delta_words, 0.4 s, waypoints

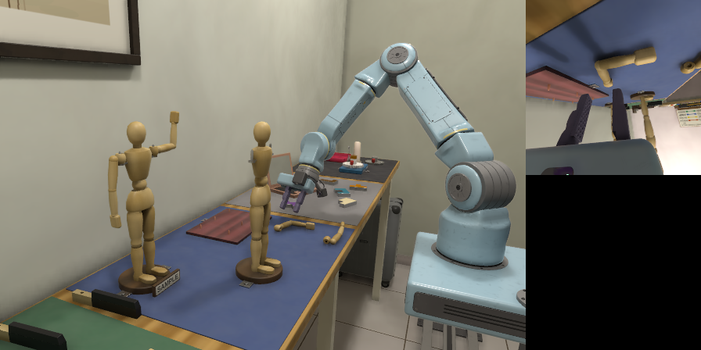R 96 343 1025, -35 83 -44, 81 3 -58, 32. Base. Camera 1223, 0 24 97, 100 -2 0

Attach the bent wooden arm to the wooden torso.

R right 2 down 6 away 4 tipnear 2 cw 2 tipright 1 B500501500
